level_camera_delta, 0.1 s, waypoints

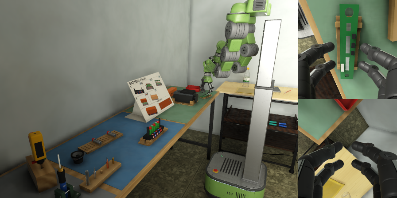R 632 384 2131, -12 94 32, -32 -34 88, 14, tips 18 -15 147, 18 15 146, -18 15 147, -18 -15 146. L 518 550 1912, 0 100 0, -70 1 71, 43, tips 18 29 146, 18 -30 146, -18 -29 146, -18 29 146. Base. Camera 599, 0 30 95, 100 2 0

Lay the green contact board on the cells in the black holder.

R500500500499500501499t500500500i500500500m500500500r500500500 L500523501500500500501t500499500i500500500m500500500r500500500 B500500500
